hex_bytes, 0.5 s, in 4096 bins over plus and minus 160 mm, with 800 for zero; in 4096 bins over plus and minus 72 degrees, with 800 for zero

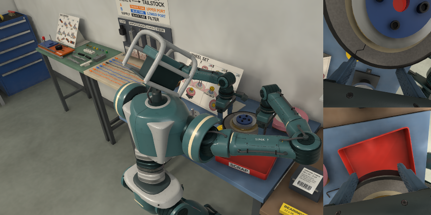R 359 834 917, 0 100 0, -65 0 -76, 82. L 207 833 1047, -3 100 0, -64 -2 -77, 81. Base. Camera 1007, -7 57 82, 99 13 0

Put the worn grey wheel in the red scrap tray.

A24808B098038037F346F9CF820B3B8027FC7E946F800800800
